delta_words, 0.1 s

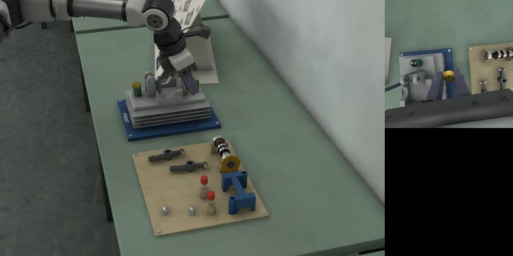R -9 710 1272, 32 94 13, 38 0 -93, 23. Base. Camera 1695, 0 55 84, 100 1 0

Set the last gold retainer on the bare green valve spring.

R right 7 up 8 away 54 ccw 2 close 23
